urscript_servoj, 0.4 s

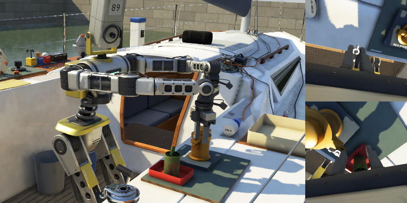R joints 94 4 -94 36 -85 91 -26, 603 -89 948, 0 0 -100, 84 -54 0, 46. L joints 90 41 -81 83 -91 99 43, 513 224 968, 0 0 -100, 2 -100 0, 16. Torso joints 377. Base. Camera 1106 -1401 1485, -47 84 -27, 87 50 5
servoj([1.6388, 0.0761, -1.6337, 0.6325, -1.4817, 1.5892, -0.4466]) # right
rq_move(149) # right
servoj([1.5711, 0.7098, -1.4161, 1.4524, -1.5909, 1.7240, 0.7586]) # left
rq_move(219) # left
set_torso([0.377])
set_base([0.000, 0.000, 0.0000])

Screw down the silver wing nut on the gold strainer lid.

servoj([1.6471, 0.1617, -1.6306, 0.8824, -1.4857, 1.5805, -0.4618]) # right
servoj([1.5712, 0.7107, -1.4159, 1.4537, -1.5910, 1.7242, 0.7590]) # left
rq_move(255) # left
set_base([0.000, 0.000, 0.0002])
